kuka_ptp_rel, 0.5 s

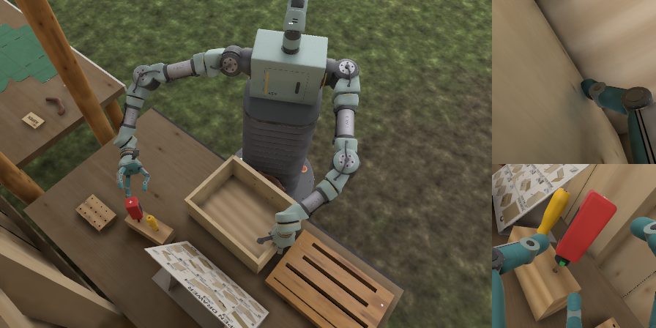R joints 25 76 -56 73 -133 -53 -36, 544 -513 923, 89 46 -2, 46 -89 2, 98, tips 0 -37 147, 60 35 147, -57 33 148. L joints 79 9 -95 53 114 -93 130, 619 74 809, 0 -1 -100, -53 -85 1, 7, tips 0 16 146, 4 -8 143, -5 -8 142. Torso joints 352. Base. Camera 1082 -9 2141, -51 -7 -86, -17 99 2

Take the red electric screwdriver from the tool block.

R: GRIP(119.9)
R: SET_index({index_x 14.1, index_y 7.6, index_z -3.3})
R: SET_middle({middle_x -12.1, middle_y 7.3, middle_z -1.9})
L: GRIP(46.2)
